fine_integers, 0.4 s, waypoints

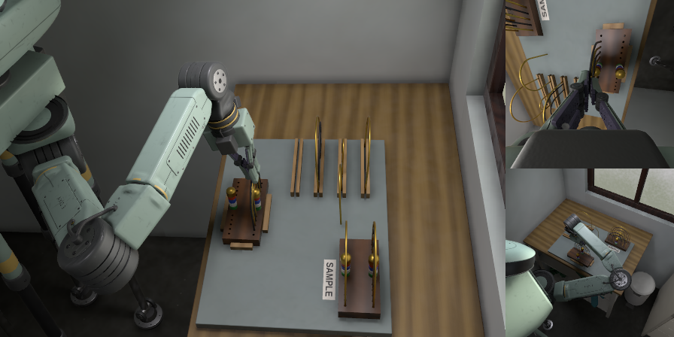R 575 171 161, 24 8 -97, -92 -31 -25, 2. Base. Camera 1046 -575 1126, -36 57 -74, 90 43 -10
57504,17122,16058,-23804,17095,-2159,211,0,0,0

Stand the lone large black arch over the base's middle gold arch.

57501,17129,15954,-23839,17114,-2157,1711,-2,0,-1
